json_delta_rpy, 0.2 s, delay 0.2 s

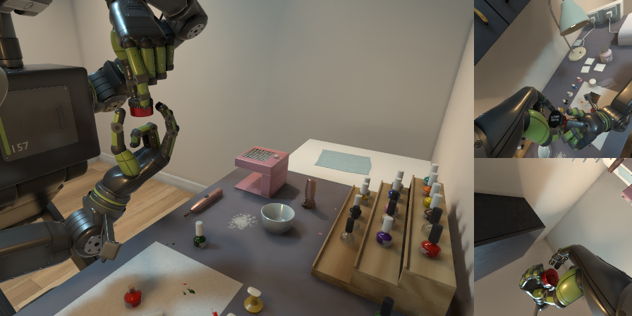R 446 -1 306, 1 0 100, 42 91 0, 49, tips 15 15 124, 24 79 125, 6 79 125, -10 39 63, -21 38 58. L 445 -2 334, -1 4 -100, -90 44 3, 19, tips 15 -24 124, 15 -71 126, 6 -44 66, -10 -42 59, -21 -40 53. Camera 803 -304 417, -48 79 -38, 85 52 2

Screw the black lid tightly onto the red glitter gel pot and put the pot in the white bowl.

{"right": {"position": {"x": -0.3, "y": -0.8, "z": 0.1}, "ring": {"ring_x": 0.1, "ring_y": 1.0, "ring_z": 0.9}}, "left": {"position": {"x": 19.2, "y": 34.1, "z": 8.6}, "rotation": {"roll": -0.5, "pitch": 0.0, "yaw": 0.0}, "grip": 0.04}}
